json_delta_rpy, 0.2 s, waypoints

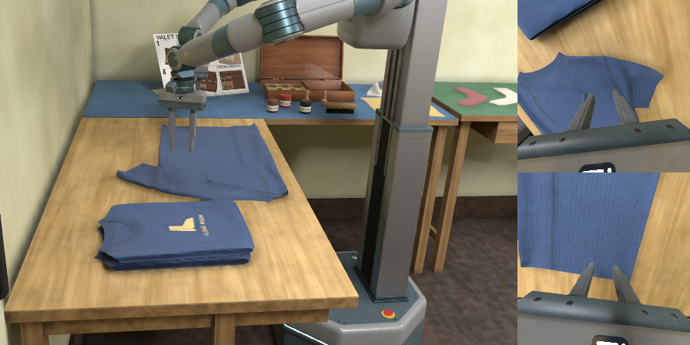R 612 -233 96, 0 0 -100, 100 -1 0, 43. L 656 240 116, 1 0 -100, 96 -27 0, 44. Base. Camera 722 1924 710, -16 -91 -37, -99 15 5

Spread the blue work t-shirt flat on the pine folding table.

{"right": {"position": {"x": 2.4, "y": -0.5, "z": -2.0}, "rotation": {"roll": 0.1, "pitch": 0.2, "yaw": 0.0}}, "left": {"position": {"x": 2.5, "y": -0.8, "z": -1.9}, "rotation": {"roll": 0.0, "pitch": 0.2, "yaw": 0.0}}, "base": {"forward": 27.0, "left": -15.2, "turn_left": 0.0}}
